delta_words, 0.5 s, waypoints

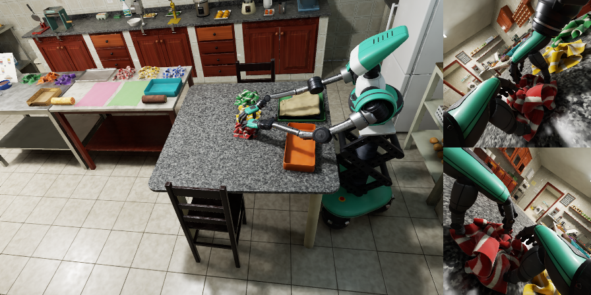R 16 1289 1631, -36 92 -14, -87 -38 -30, 80, tips 15 -1 124, 21 94 125, 4 95 125, -13 94 121, -27 92 108. L 36 1284 1543, -30 92 27, 69 40 -61, 80, tips 15 1 125, 22 -94 125, 4 -94 125, -13 -95 122, -27 -92 108. Base. Camera 2109, -9 68 73, 99 13 0

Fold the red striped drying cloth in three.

R left 1 down 3 tipaway 0 open 1t500500500i500500500m500500500r500499500l499503498 L down 3 tipaway 0 close 1t500500500i500500500m500500500r500500500l499497499 B500500500
